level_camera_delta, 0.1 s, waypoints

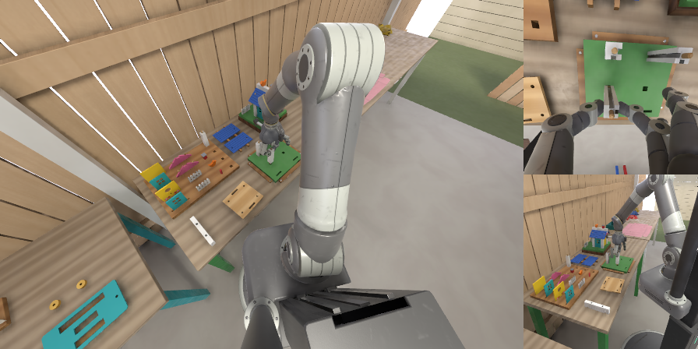R 48 679 578, 5 100 5, 70 -7 71, 16, tips 0 -21 175, 30 95 176, 0 18 176, -30 96 176. Base. Camera 813, 0 84 54, 100 0 0

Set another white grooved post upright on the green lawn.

R501507500499500500486t500527487i500500500m500462479r500500500 B500500500
